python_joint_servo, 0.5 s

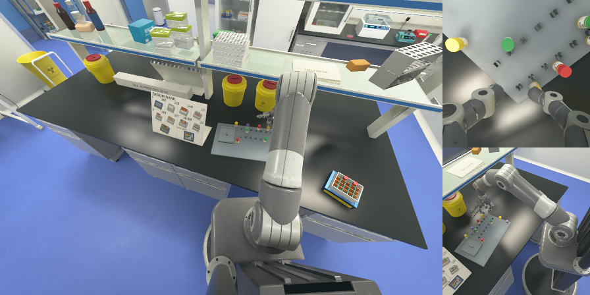R joints 12 53 -15 78 5 58 -85, 682 -233 123, 5 4 -100, 82 57 6, 32, tips 0 -29 176, 30 125 157, 0 27 178, -30 121 161. Torso joints 827. Base. Camera 11 154 892, 55 -2 -83, -4 -100 0
arm.servo_j([0.210, 0.934, -0.270, 1.364, 0.088, 1.004, -1.480])
arm.gripper.move(0.032)
arm.move_thumb(0.000, -0.029, 0.176)
arm.move_index(0.030, 0.125, 0.157)
arm.move_middle(0.000, 0.027, 0.178)
arm.move_ring(-0.030, 0.121, 0.161)
torso.move(0.827)
base.move(0.000, 0.000, 0.000)

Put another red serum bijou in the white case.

arm.servo_j([0.105, 1.058, -0.280, 1.144, 0.059, 1.104, -1.321])
arm.move_ring(-0.030, 0.125, 0.156)
